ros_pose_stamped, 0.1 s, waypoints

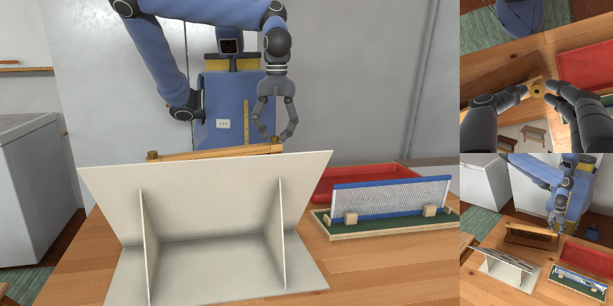R 565 121 1044, 0 -1 -100, 18 98 -1, 31, tips 0 -28 176, 15 26 178, -15 26 178. Base. Camera 1411 -6 1283, -94 -1 -33, -1 100 -2
pose: {position: {x: 0.5649, y: 0.1213, z: 1.0440}, orientation: {x: 0.091, y: 0.996, z: -0.003, w: 0.000}}
gripper: {position: 0.0311}
thumb: {thumb_x: 0.0000, thumb_y: -0.0276, thumb_z: 0.1761}
index: {index_x: 0.0152, index_y: 0.0259, index_z: 0.1781}
middle: {middle_x: -0.0152, middle_y: 0.0260, middle_z: 0.1782}
base: {forward: 0.0000, left: 0.0000, turn_left: 0.000}

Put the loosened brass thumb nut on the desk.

pose: {position: {x: 0.5651, y: 0.1202, z: 1.0435}, orientation: {x: 0.400, y: 0.916, z: -0.006, w: -0.004}}
gripper: {position: 0.0313}
thumb: {thumb_x: 0.0000, thumb_y: -0.0277, thumb_z: 0.1760}
index: {index_x: 0.0152, index_y: 0.0258, index_z: 0.1781}
middle: {middle_x: -0.0152, middle_y: 0.0259, middle_z: 0.1781}
